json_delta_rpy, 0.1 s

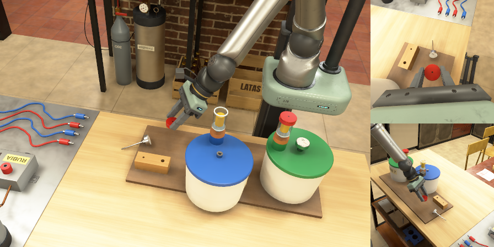R 450 -398 109, 23 -54 -81, -92 -39 0, 40. Base. Camera 1199 -260 803, -73 -10 -68, -18 98 6

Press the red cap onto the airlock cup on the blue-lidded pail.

{"arm": {"position": {"x": 0.5, "y": 11.5, "z": 22.1}, "rotation": {"roll": -0.1, "pitch": -0.1, "yaw": 1.8}, "grip": 0.29}}
